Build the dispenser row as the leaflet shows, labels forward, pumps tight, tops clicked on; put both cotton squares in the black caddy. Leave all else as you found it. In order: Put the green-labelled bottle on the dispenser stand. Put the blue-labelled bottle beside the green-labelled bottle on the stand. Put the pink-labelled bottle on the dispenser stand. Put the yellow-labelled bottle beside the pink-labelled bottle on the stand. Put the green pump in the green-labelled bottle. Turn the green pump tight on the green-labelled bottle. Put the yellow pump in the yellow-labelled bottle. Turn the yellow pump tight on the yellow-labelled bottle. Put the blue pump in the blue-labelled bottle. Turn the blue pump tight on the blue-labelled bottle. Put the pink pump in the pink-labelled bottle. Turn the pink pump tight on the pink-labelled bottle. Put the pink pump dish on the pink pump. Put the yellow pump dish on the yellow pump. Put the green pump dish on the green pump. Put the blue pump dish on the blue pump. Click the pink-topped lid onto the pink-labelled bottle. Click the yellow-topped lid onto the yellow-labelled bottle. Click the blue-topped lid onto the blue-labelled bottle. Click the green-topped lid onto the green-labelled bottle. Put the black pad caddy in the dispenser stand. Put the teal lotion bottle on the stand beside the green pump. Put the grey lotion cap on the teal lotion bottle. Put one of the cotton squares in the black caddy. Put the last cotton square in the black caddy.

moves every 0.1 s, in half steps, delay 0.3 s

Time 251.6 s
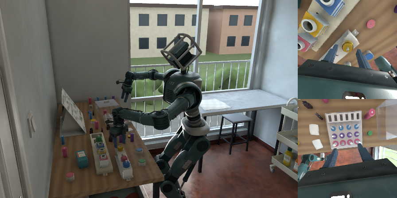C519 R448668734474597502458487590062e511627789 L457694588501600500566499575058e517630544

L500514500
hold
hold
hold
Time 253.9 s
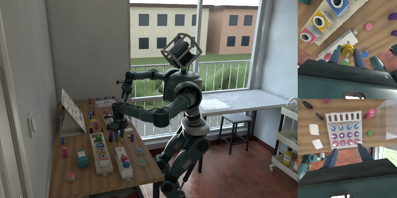C519 R448668734474597502458487590062e512626789 L456683588500600500553500585038e518627543

L471480488500404500500
L471486485500404500500e485488510
L471492485498408501500e488494510
L469496485498406501500e484496513
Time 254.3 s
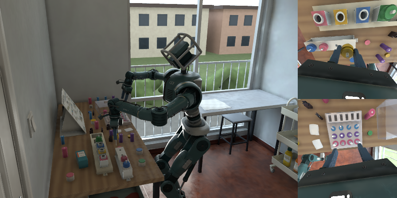C519 R448668734474597502458487590062e512626789 L451678585501600500491500600038e515626545

L466502484500402500500
L466500484500406500500
L467500483500408500500
L467500483500406500500
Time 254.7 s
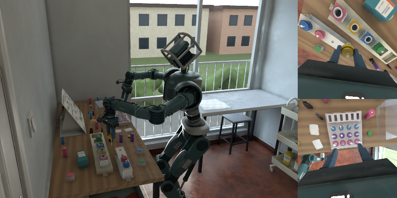C519 R448668734474597502458487590062e512626789 L444676582500600500428500569038e512624548

L466500484500404500500
L467500486498408501500
L471500488498418501500e485496517
L479500490500436500500e489492512
